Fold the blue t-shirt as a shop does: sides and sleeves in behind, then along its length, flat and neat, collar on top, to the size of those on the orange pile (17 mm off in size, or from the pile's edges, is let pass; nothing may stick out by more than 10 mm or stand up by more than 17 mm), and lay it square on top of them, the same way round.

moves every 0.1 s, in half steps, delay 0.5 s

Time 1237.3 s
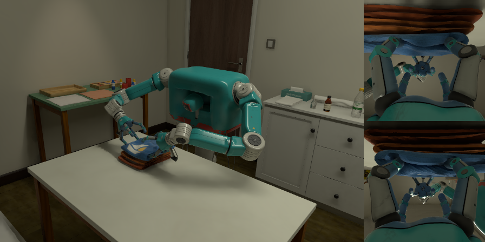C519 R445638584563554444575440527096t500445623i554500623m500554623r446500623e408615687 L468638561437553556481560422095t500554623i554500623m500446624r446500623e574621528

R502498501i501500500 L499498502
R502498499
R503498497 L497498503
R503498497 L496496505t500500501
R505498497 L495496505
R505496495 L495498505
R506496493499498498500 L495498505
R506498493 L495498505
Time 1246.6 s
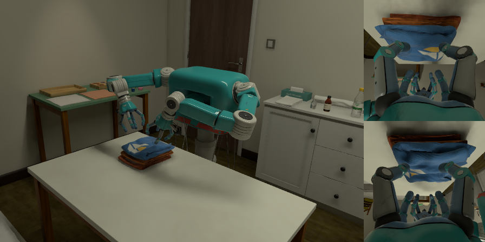C519 R443624586539585465592463513073t500456623i543500623m500543623r457500623e403591674 L473624560461585535498537407073t500543623i543500623m500457623r457500623e561596521

R507504491487500486500 L494504507513500514500
R507502491487500486500 L492504506513500514500
R507502490487500486500 L492502506512500516500
R509504490487500486500 L492504508512500516500
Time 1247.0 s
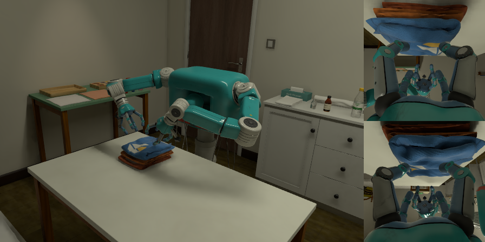C519 R444626585550575456587453517074t500456623i543500623m500544623r456500623e403598679 L472626561451575544492547412074t500543623i544500623m500456623r457500623e567603521

R509504490487500486500 L492504508513500514500
R509504490487500486500 L490504507513500514500
R511502491487500486500 L490504507513500514500
R513504491487500486500 L491504510513500514500
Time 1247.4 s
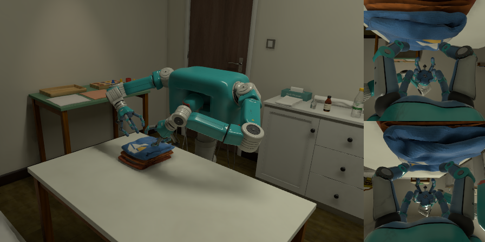C519 R445627583557564449581446523074t500456623i543500623m500544623r456500623e404604682 L470627562443564551487554417074t500543623i544500623m500456623r457500623e570609523

R511506491489500489500 L492506508509500513500
R511506491494500492500 L492506508506500508500
R510504493497500497500 L492506508505500505500
R510506493497500497500 L493506509
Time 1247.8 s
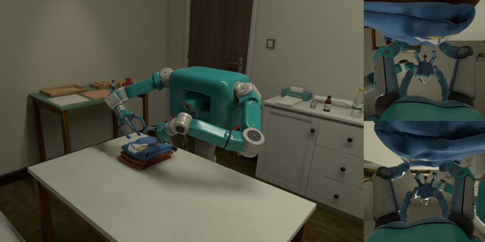C519 R446628580564552443574439528074t500456623i543500623m500544623r456500623e407611682 L467628564436552557480560423074t500543623i544500623m500456623r457500623e572616525

R510508493497500497500 L493508509503500503500
R512508493497500497500 L493508509503500503500
R512508493 L493508509
R507508496498500499500 L496508507501500502500
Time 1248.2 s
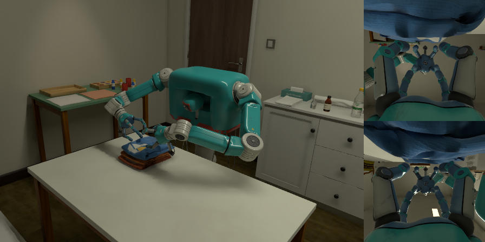C519 R449629578568541439569435533074t500456623i543500623m500544623r456500623e410618682 L465629565432542560475564427074t500543623i544500623m500456623r457500623e572622529

R502508501 L501508502
R501508502 L502508501
R501508502e500498500 L502506501
R502506501 L501506502e500508506
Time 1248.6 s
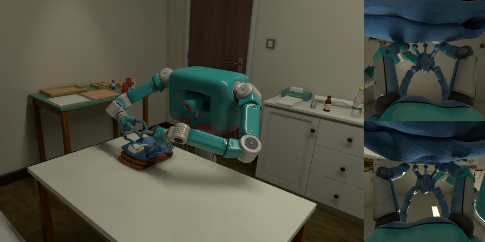C519 R451631576569538438567435535074t500456623i543500623m500544623r456500623e411621681 L463631567431538562473565429074t500543623i544500623m500456623r457500623e571625531

R500504500500500500500 L500504500e498508506
L500502500e499504504
R501500502 L501500502e499502502
R501500502
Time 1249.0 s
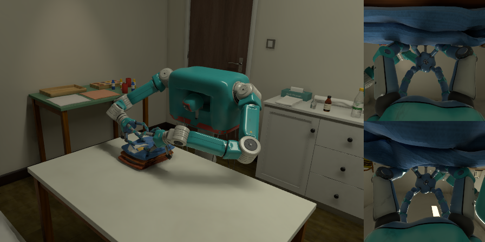C519 R452633575569538438567435535074t500456623i543500623m500544623r456500623e413622681 L463634567431537562472566430074t500543623i544500623m500456623r457500623e571627532

hold
hold
hold
hold
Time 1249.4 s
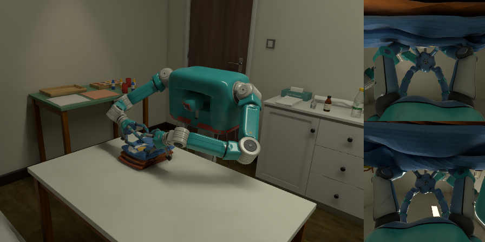C519 R452635575569538438567435535074t500456623i543500623m500544623r456500623e413622681 L463635567431537562472566430074t500543623i544500623m500456623r457500623e571628533

hold
L502498501498500499500
R499498502
R497498503502500501500 L502498499499500498500
R496500505501500502500 L502500499
R496500505501500502500 L502500499499500498500
R496500505501500502500 L505500497499500498500
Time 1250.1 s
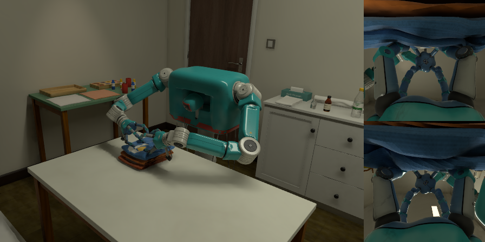C519 R452635575569538438567435535074t500456623i543500623m500544623r456500623e413622681 L463635568431537562472566430074t500543623i544500623m500456623r457500623e571628533

R495500505503500503500 L505500497497500497500
R494500507503500503500 L505500497497500497500
R494500507503500503500 L505500497497500497500
R496500507503500503500 L505500497497500497500
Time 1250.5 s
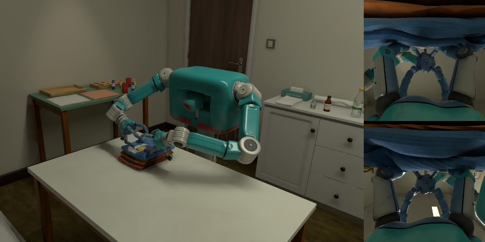C519 R451635575569538439567435535074t500456623i543500623m500544623r456500623e412622681 L463636567431539561473565429074t500543623i544500623m500456623r457500623e571627532

R496500507503500503500 L507500496497500497500
R493500509503500503500 L507500496497498497500
R493500509503500505500 L507500496497498497500
R494500507503500505500 L505500495497500495500
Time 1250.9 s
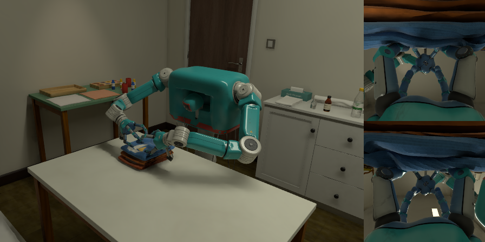C519 R450636577568541439569435533074t500456623i543500623m500544623r456500623e412621682 L464636566432541561475564428074t500543623i544500623m500456623r457500623e572626531

R494500507503500505500 L505500495497500495500t500501500
R495500505503500503500i501500500 L505500497497500497500
R497500503503500503500 L504500501495502496500
R499500504503500505500 L502500501495500495500
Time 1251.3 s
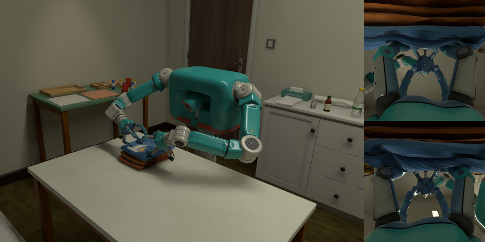C519 R448637578567544440570436532074t500456623i543500623m500544623r456500623e411620683 L465637565433545559477563426074t500543623i544500623m500456623r457500623e572625531

R499500504503498505500i502500500 L502500501497500495500
R499500502503498503500 L502500501497500497500
R499500502503500503500 L500500500497500497500
R499500502 L500500500t500502500
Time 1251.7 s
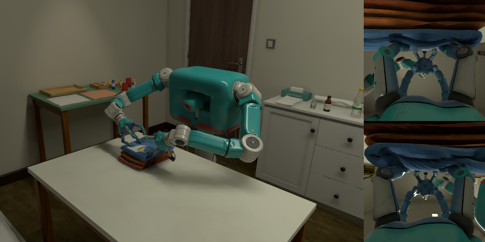C519 R447637579566548441572438530074t500456623i543500623m500544623r456500623e410618683 L466638564434548558479562425073t500543623i544500623m500456623r457500623e573624530

R499500502501500502500 L502500501499500498500
R501500502501500502500
Ri503500500
Ri504500500
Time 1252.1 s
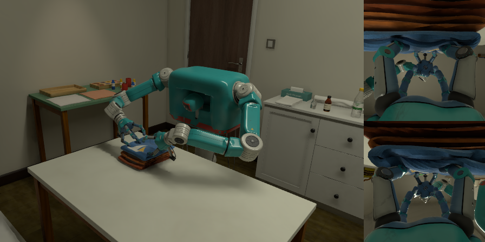C519 R447638579565551443574439529074t500456623i543500623m500544623r456500623e409617683 L466638564436552557480561423073t500543623i544500623m500456623r457500623e572622529

Ri504500500 Li501500501
R500498500t500499499i504500499
Lt500503500
Li501500500
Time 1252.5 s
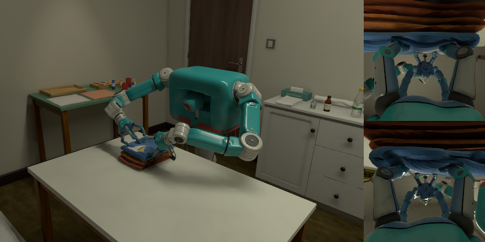C519 R447638580564553444575440528073t500457623i543500623m500544623r456500623e409616682 L466639564437553556481560422073t500543623i543500623m500456623r457500623e572621528

Rt500495500i509500500m500504500r496500500 Lt500507500i505500500m500496500r496500500
R499496502t500485500i519500499m500512500r488500500 Lt500517500i516500499m500488500r487500500
Rt500477500i527500498m500518500r482500500 L499496502t500525498i524500498m500483500r482500500
R499494502t500477498i528500496 L499494502t500525497i525500497
R499494502t500481497i525500496 L500494500t500523495i522500496
R499496502t500485496i522500495m500503499 L501494496t500520495i518500496
R498496501i520500495 L501494496
R497494503502500501500 L501494496
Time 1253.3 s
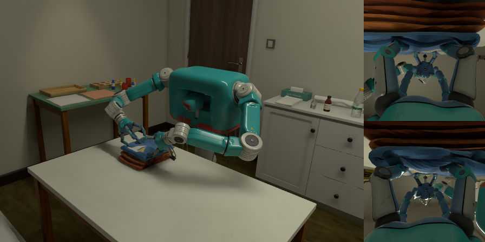C519 R447638579564553444575440528081t500453623i546500623m500547624r453500624e409616682 L466639564437553556481560422081t500547623i546500624m500453624r453500623e572621528

R499490504 L501492496t500509497i506500498m500499500
R499488504t500498500 L501488498t500505499i503500499
R499486502t500505502i504500499m500498501r501500500 L502486501t500497501i499500501m500501500r502500500
R499484504t500516504i486500504m500489501r510500501 L502482499499500502500t500485504i485500504m500511501r511500501
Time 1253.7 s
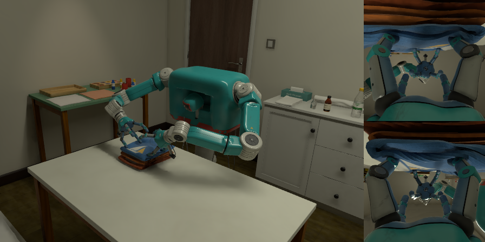C519 R447636579564552443575440528113t500435622i561500623m500561624r439500624e409615682 L466637565437553557481560422110t500563622i565500623m500439624r439500623e571621528

R498482508498500499500t500523503i473500505m500479501r520500501 L505480495t500477504i473500505m500521501r521500501
R495482511t500524502i466500504m500473499r527500500 L510482494501500502500t500475503i468500504m500527500r526500500
R494484513499500498500t500517500i474500501r520500499 L512484493t500483500i476500501m500520499
R494488515499500498500t500489499i510500498m500517499r484500499 L513490491501500502500t500510499i511500498m500483499r483500499
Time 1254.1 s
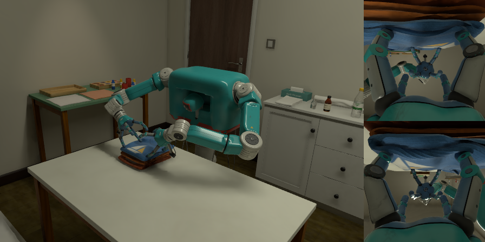C519 R446635580563553444575440528120t500428620i572500621m500561623r438500624e408614682 L466635564437553556481560422120t500572620i572500621m500439623r439500623e571620527

R493494519497500497500t500484499 L515494490503500503500i519500497
R490498522497500497500 L520498489505500505500r477500499
R489500526495500495500r490500498 L522500487505500505500t500506499
R490500528495500495500t500498500m500504499 L525498486505500505500m500496499
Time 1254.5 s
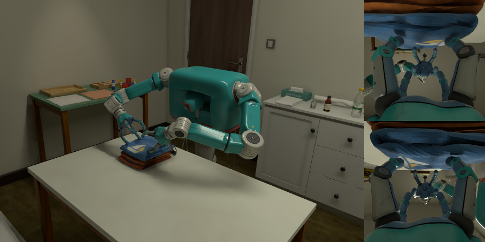C519 R445632581564552443575440528082t500449624i552500625m500544624r455500625e408613683 L467632563436553556481560422082t500551625i551500626m500456625r456500624e572618527

R490500528497500495500e500502529 L524500488503500505500
R489502524497500497500e501502527 L522502489503500505500
R492502521495500496500e504506524 L517500490503500503500
R495502517 L512502493
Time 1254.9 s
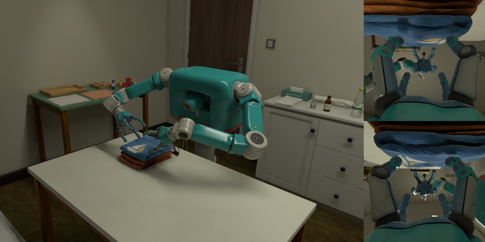C519 R443631585565550442573439529104t500440623i559500624m500557624r442500624e407613688 L470631561435550557479561424104t500560624i558500624m500442624r442500624e576619527

R496504513 L510504494
R497504510 L507504498502500501500
R498504506 L506504500
R499504504 L504504501
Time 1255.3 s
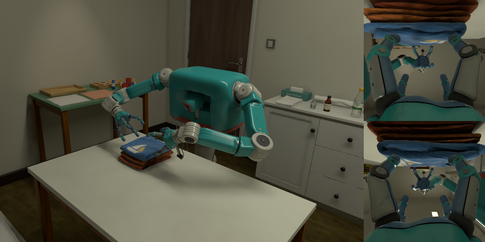C519 R441631590566546441571437531110t500438623i562500623m500561623r439500623e408615695 L475631558433545559477562425110t500562623i562500623m500439623r439500623e582621527

R501502504 L502502501
L502500501
hold
hold
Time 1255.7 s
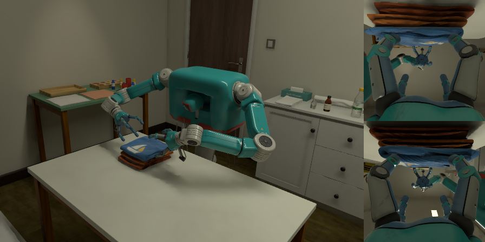C519 R440632593567544440571437532110t500438623i562500623m500561623r438500623e408615698 L477632556433544559477564426110t500562623i562500623m500439623r439500623e585622528

hold
R500496500501500502500t500493500i508500500m500508500r492500500 L502494501496500499500t500508500i508500500m500492500r492500500
R500492500505500505500t500493501i511500500m500511500r489500500 L502492501495500495500i511500500m500489500r489500500
R501488502508498508500t500493500m500510500 L502490501492500492500t500507500
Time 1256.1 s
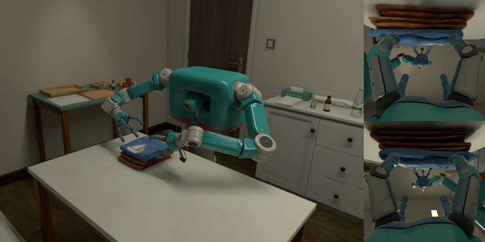C519 R439633594567544440571437532110t500438623i562500623m500561623r438500623e409616698 L478633556433544560477564427110t500562623i562500623m500439623r439500623e585622528

R501488502509498511500t500495500 L502488501489500489500t500505500
R499486502513500514500 L502484501487500486500
R499482502514502516500 L501482502486500484500
R502480501516500517500 L502480501484500481500
R502480501517500519500 L502480501483500481500
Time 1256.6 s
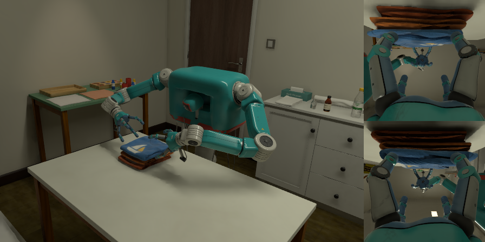C519 R439633594566547441572438531122t500432624i568500623m500568623r432500623e408615698 L478633556434546559478563425122t500568624i568500623m500432623r432500623e585621527

R502480501517500519500 L501480502483500481500
R500480500517500519500 L501478504483502481500
R500480500517500519500 L501478504481502480500
R502480499517500519500 L499480504481500480500
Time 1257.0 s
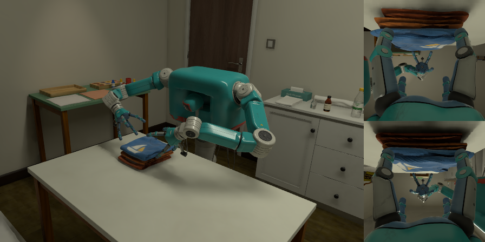C519 R439631594561558446578443526126t500427623i573500623m500573623r427500623e405608695 L478631556439558554484557420126t500573623i573500623m500427623r427500623e582614524

R504480499517500521500e496456463 L499480504483500481500
R505480497519500522500 L498480506483500479500
R505480497519500522500 L498480506481500478500
R507482496519500522500 L498482508481500478500
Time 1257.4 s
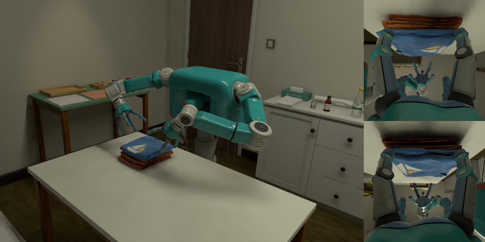C519 R439627594551573455586452518126t500427624i573500623m500573623r427500623e403599690 L479627556449573545492548413126t500573623i573500623m500427623r428500623e576604520

R508480494519500520500 L496482507481500478500
R508480494519500520500 L495480509481500480500
R510482494519500522500 L493480510481500480500
R510482493517500521500 L493482510481500478500
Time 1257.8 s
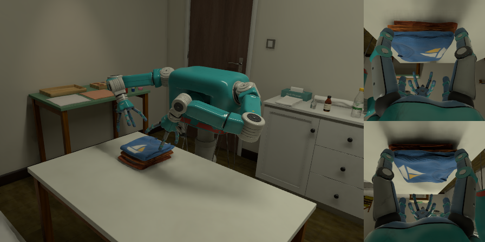C519 R439624594540584464592462513126t500427624i573500623m500573623r427500623e402590682 L479624556460584535497538407126t500573624i573500623m500427623r428500623e567595519

R510482493517500519500 L495484509483500479500
R510484493516500517500 L495484509484500483500
R510486493514500516500 L495486509485500486500
R510488494511500513500 L495488509487500486500
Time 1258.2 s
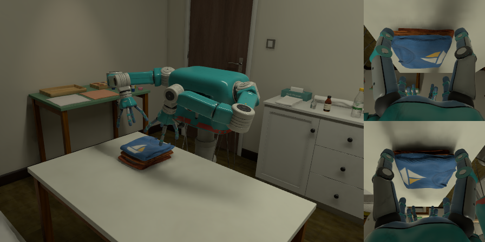C519 R440620593524595480597477508126t500427624i573500623m500573623r427500623e403583671 L478620557476595521503522402126t500573624i573500623m500427623r428500623e557586521

R507490498507500510500 L496490507491500489500
R504492499506498508500 L496492505493500494500
Le493490504
Re500496500
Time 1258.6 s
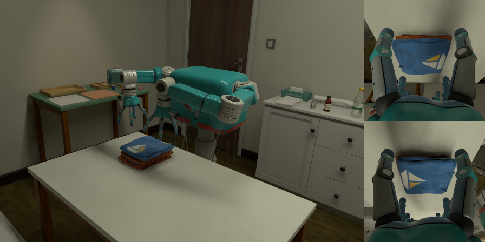C519 R442617591509599493599491506126t500427624i573500623m500573623r427500623e406577660 L477617559491599507505508400126t500573624i573500623m500427623r428500623e546579525

R500498500
hold
R501498502e499492502 L504498501e502494501
R500494506 L508494502
